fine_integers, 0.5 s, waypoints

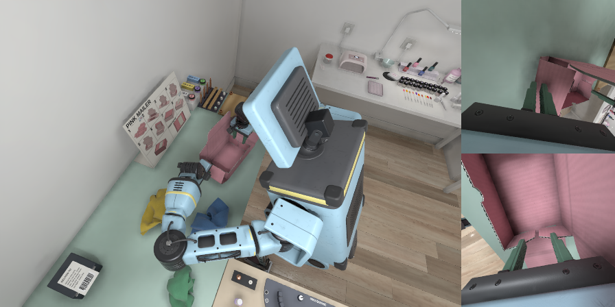R 440 -178 76, 0 0 -100, 100 -4 0, 49. L 462 94 74, 1 -50 -87, -5 -86 50, 9. Base. Camera 145 529 1037, 24 -51 -82, -85 -52 8
43976,-17811,7618,-22684,-21714,-71,4888,46170,9416,7394,26159,-640,277,871,0,0,0

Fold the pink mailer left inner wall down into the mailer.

43982,-17879,6421,-22659,-21659,171,5087,45926,7148,6594,25074,-868,1208,4953,13,12,-2
